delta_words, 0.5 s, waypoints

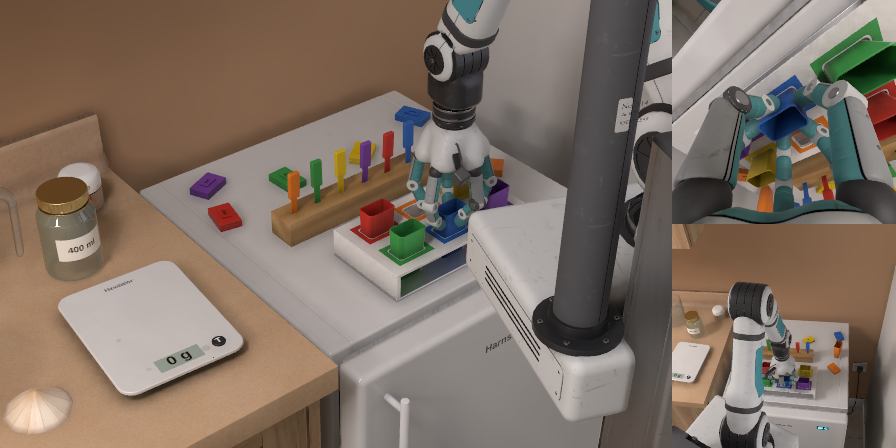R 154 922 1346, 1 100 -2, -61 2 79, 29, tips 0 -21 146, 29 -10 146, 13 19 145, -14 19 146, -29 -10 146. Base. Camera 1001, -1 57 82, 100 1 0

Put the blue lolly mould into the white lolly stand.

R up 8 open 6t500496500i503499500m502503500r498503500l497499500 B500500500
